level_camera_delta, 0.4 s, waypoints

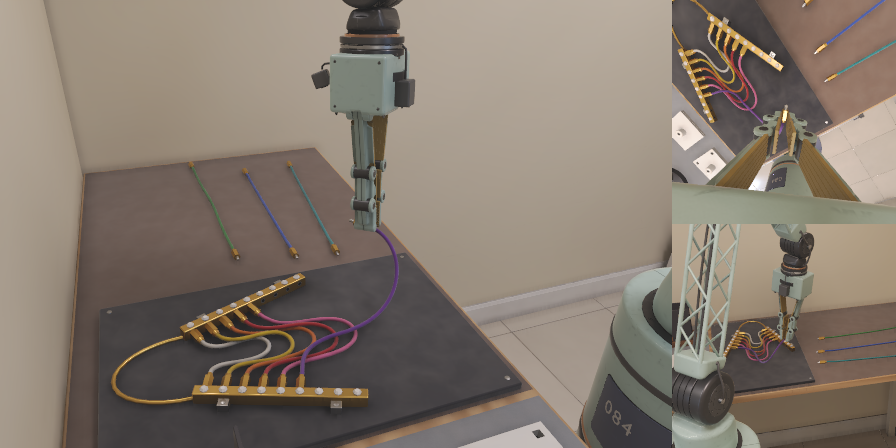R 57 398 754, 2 99 -13, 39 12 91, 11. Base. Camera 547, 1 48 88, 100 -2 0

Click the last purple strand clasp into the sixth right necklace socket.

R394562434490534500489 B500500500
